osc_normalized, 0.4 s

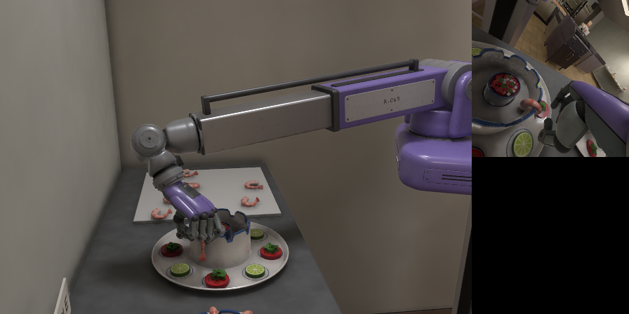R 547 488 82, 2 11 -99, -99 15 0, 7, tips 17 29 104, 18 66 105, 7 36 86, -9 32 78, -18 32 70. Base. Camera 244 1231 532, 27 -91 -31, -96 -28 -1

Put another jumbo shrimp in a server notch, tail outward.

[0.310, -0.333, 0.110, -0.008, -0.069, -0.506, 0.79, 0.000, -0.006, 0.000, 0.005, 0.009, 0.001, 0.000, 0.000, 0.000, 0.000, 0.000, 0.000, 0.000, 0.000, 0.000, 0.000, 0.000, 0.000]
